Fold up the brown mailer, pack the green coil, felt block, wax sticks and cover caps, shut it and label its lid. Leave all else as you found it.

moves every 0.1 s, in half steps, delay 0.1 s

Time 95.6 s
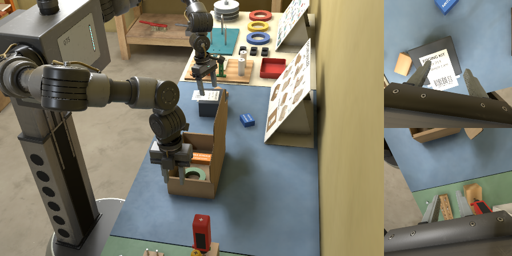C538 R479721469501600501598500480036e427626448 L509749636513598488435499424073e485651693

L548498636500520500500
L546508634500522500500
L538544607501522498500
L528578574501520498500
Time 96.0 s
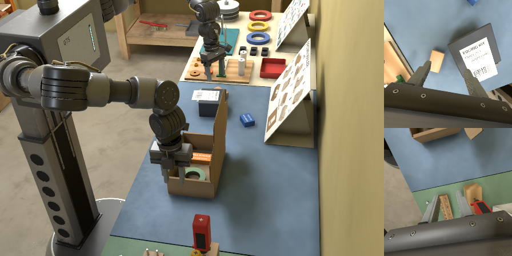C538 R479721469501600500598499480036e427626448 L519751664511598486424499435073e471653709

L513568538
hold
L500504500501502498500
hold
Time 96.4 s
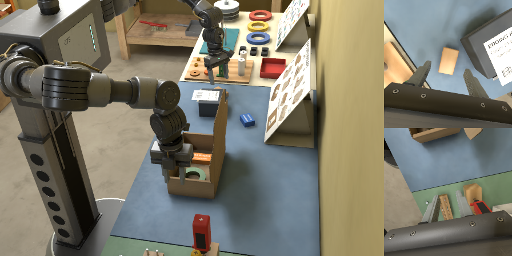C538 R480722469500600500598500480036e427626448 L521760669510598486420499439073e471656708

hold
hold
hold
L501500498
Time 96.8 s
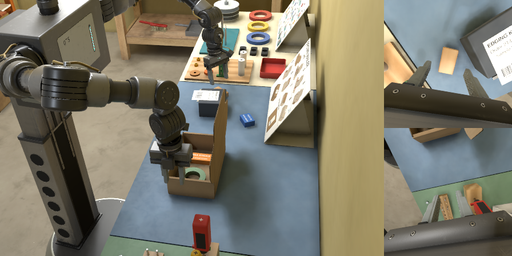C538 R479721469501600501598500480036e427626448 L521760669511598486420500440073e471656708

L500500496
hold
hold
hold
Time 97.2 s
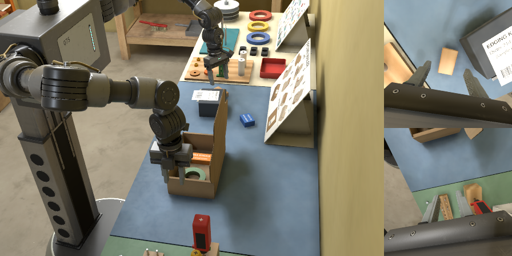C538 R479721469501600501598500480036e427626448 L521760669511598486420500440073e472656708

L503528499
L503556499501500503500
L501578498
L503574497500500500482
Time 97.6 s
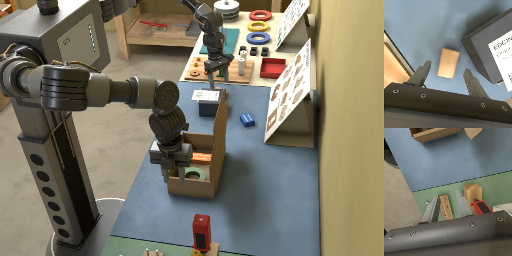C538 R479721469501600500598499480036e427626448 L521767669510599486420499440073e473659706

L501556498
L500530500501500498463
L498510499
hold
